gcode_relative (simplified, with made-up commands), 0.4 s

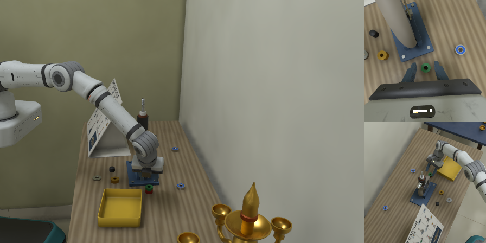R 731 -159 61, 1 50 -87, 100 0 1, 46. Camera 893 -1371 767, -4 93 -36, 100 7 6

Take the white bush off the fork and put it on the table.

G91 G1 X-6.0 Y18.2 Z89.1 A0.0 B0.0 C6.5 S43.2
